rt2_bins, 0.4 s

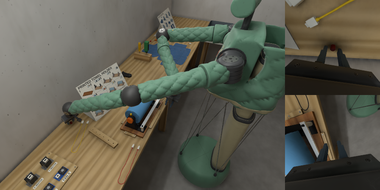R 397 230 123, 18 0 -98, -98 1 -18, 29. L 1034 614 23, 36 -10 -93, 27 96 -1, 32. Base. Camera 152 1201 1098, 32 -67 -67, -91 -42 -1

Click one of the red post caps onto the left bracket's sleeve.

0 128 128 128 128 128 128 187 128 128 126 127 128 128 180 128 128 128
